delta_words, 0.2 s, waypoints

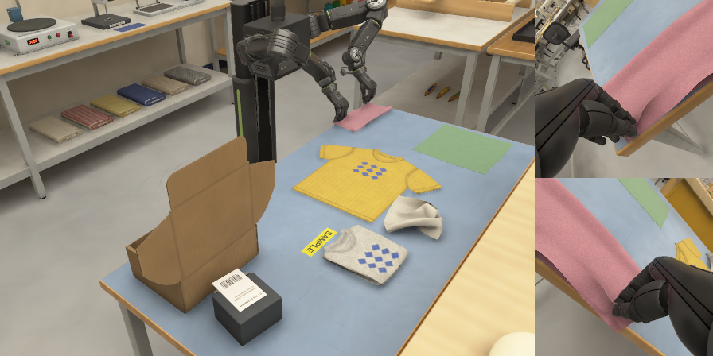R 266 860 1759, -4 100 3, 76 5 -65, 0, tips 11 34 105, 14 42 105, 4 41 106, -10 38 102, -24 40 92. L 400 859 1915, -3 100 3, -76 -5 64, 0, tips 13 -34 106, 18 -44 106, 3 -38 105, -10 -38 102, -24 -40 92. Base. Camera 882, -2 55 84, 100 4 0

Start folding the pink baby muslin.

Rt504519493i502488495m501494497r500500500l500500500 Lt501477492i498512495m501504498r500501500l500500500 B500500500
